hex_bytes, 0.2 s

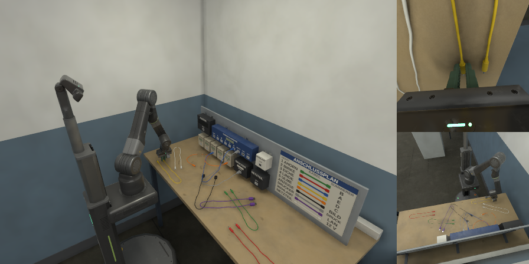R -309 1036 1573, -19 93 32, -86 0 -52, 11. Base. Camera 1053, -1 45 89, 100 3 0

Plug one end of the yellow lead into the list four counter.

7A57F570F800800800FFF800800800
